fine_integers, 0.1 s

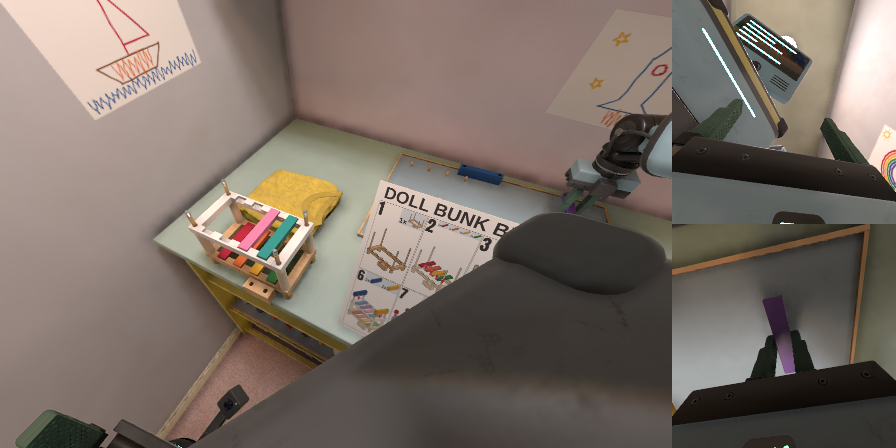R 267 -784 58, 0 -1 -100, -80 -60 0, 21. L 224 92 306, 0 -20 98, 77 63 13, 110. Base. Head -30 50. Camera 161 -39 548, 56 -32 -76, -50 -87 0
26741,-78374,5802,28033,-14008,104,2109,22436,9199,30564,1888,836,-8685,11000,0,0,0,-5250,8710

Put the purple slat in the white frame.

29839,-72929,7355,28027,-14124,54,9,22481,9219,30578,1889,844,-8685,11000,7,2,1,-5247,8709
